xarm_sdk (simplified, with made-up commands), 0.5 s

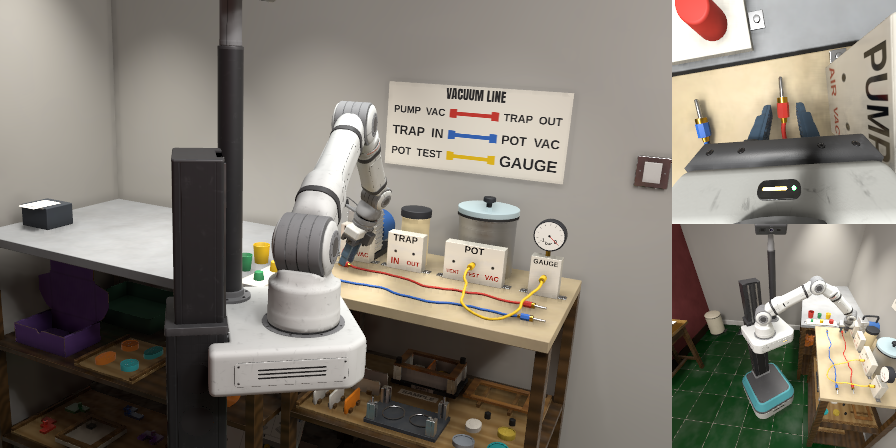R 292 626 24, -28 25 -93, 68 74 -1, 34. Base. Camera -162 -1274 636, 21 95 -25, 98 -20 4
arm.set_servo_cartesian([292.4, 625.9, 24.2, -179.4, -22.2, 137.2])
arm.set_gripper_position(265)
base.move(0.0, 0.0, 0.0)

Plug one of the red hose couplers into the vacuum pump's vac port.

arm.set_servo_cartesian([291.1, 626.7, 15.0, -179.5, -22.2, 137.3])
arm.set_gripper_position(2)
base.move(0.1, 0.0, 0.0)
